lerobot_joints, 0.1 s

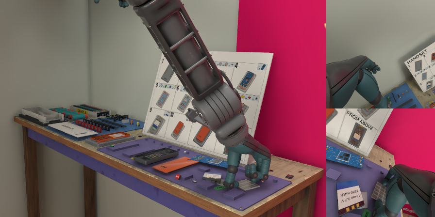R joints -45 65 -4 81 2 -1 74, 270 -621 -4, 1 0 -100, 97 -23 1, 26, tips 16 19 106, 16 75 107, 7 44 70, -10 40 62. L joints 102 20 -88 133 68 -101 111, 340 -21 445, 0 0 -100, -100 0 0, 96, tips 15 12 123, 21 -106 124, 4 -106 125, -13 -107 122. Torso joints 561. Base. Camera -343 -997 296, 68 71 -18, 73 -69 2
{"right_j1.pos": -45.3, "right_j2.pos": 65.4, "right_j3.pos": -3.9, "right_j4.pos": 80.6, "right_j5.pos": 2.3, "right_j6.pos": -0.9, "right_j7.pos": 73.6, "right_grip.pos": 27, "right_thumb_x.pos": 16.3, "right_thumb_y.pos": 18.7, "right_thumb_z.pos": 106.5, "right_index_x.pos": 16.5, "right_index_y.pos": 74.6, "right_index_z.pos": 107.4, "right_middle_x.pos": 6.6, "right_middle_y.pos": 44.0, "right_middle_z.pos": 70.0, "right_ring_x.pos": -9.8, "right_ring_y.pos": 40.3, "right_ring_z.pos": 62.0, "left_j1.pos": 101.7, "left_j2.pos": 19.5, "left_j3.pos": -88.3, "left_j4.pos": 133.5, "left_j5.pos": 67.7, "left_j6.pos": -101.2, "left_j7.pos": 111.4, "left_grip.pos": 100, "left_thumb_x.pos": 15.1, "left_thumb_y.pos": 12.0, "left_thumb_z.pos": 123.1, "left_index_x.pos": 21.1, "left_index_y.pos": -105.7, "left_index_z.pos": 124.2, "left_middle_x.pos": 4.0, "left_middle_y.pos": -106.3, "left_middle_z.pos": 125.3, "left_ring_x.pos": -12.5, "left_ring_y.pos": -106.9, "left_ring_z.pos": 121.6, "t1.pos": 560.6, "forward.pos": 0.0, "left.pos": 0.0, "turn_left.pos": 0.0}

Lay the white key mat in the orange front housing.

{"right_j1.pos": -47.8, "right_j2.pos": 66.3, "right_j3.pos": -1.8, "right_j4.pos": 82.0, "right_j5.pos": 2.8, "right_j6.pos": -1.3, "right_j7.pos": 74.0, "right_grip.pos": 11, "right_thumb_x.pos": 16.3, "right_thumb_y.pos": 23.7, "right_thumb_z.pos": 105.4, "right_index_x.pos": 17.3, "right_index_y.pos": 68.6, "right_index_z.pos": 106.3, "right_middle_x.pos": 6.6, "right_middle_y.pos": 44.0, "right_middle_z.pos": 68.5, "right_ring_x.pos": -9.8, "right_ring_y.pos": 40.0, "right_ring_z.pos": 60.7, "left_j1.pos": 101.7, "left_j2.pos": 19.5, "left_j3.pos": -88.3, "left_j4.pos": 133.5, "left_j5.pos": 67.7, "left_j6.pos": -101.2, "left_j7.pos": 111.4, "left_grip.pos": 100, "left_thumb_x.pos": 15.1, "left_thumb_y.pos": 12.0, "left_thumb_z.pos": 123.1, "left_index_x.pos": 21.1, "left_index_y.pos": -105.7, "left_index_z.pos": 124.2, "left_middle_x.pos": 4.0, "left_middle_y.pos": -106.3, "left_middle_z.pos": 125.3, "left_ring_x.pos": -12.5, "left_ring_y.pos": -106.9, "left_ring_z.pos": 121.6, "t1.pos": 560.6, "forward.pos": -0.1, "left.pos": 0.0, "turn_left.pos": 0.0}
